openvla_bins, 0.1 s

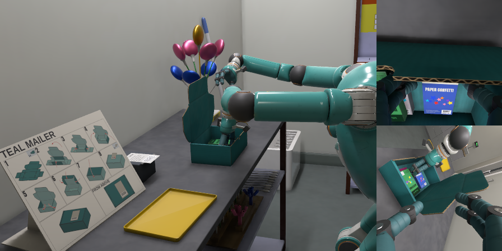R 153 -158 1861, -31 62 -72, -49 -75 -43, 49, tips 0 -34 146, 12 32 147, -12 33 147. L 138 104 1670, -11 93 35, -37 29 -88, 67, tips 0 43 145, 12 -41 145, -12 -42 146. Base. Camera 593, -6 -96 -28

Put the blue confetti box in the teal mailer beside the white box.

125 125 127 115 132 130 100 128 128 128 128 128 128 128 128 128 128 128 128 128 128 128 138 128 128 128 128 128 128 128 128 128 128 128 128
